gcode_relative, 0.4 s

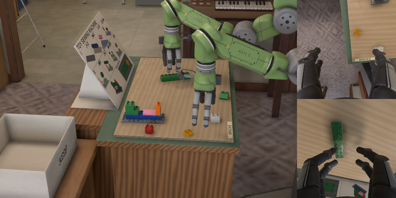R 430 -401 89, 1 0 -100, 8 100 1, 50, tips 18 -33 147, 18 33 146, -18 32 146, -18 -32 146. L 467 72 135, 0 0 -100, -51 -86 0, 126, tips 18 74 147, 18 -74 147, -18 -74 147, -18 74 147. Base. Camera 968 1285 891, -22 -85 -48, -97 26 -2

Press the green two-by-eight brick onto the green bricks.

T1 G91 G1 X-21.0 Y-21.3 Z-12.7 A0.1 B0.0 C0.7 S50.6
